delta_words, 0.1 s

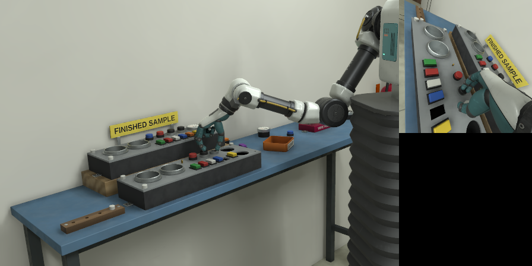R 12 440 1539, -3 100 0, -100 -3 8, 31, tips 15 24 125, 24 70 125, 6 70 125, -10 40 66, -22 39 59. Base. Camera 535, -1 24 97, 100 6 0

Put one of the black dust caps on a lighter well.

R right 5 down 15 away 1 tipright 2 open 1t500500500i500500501m500499501r500500499l500500500 B500500500
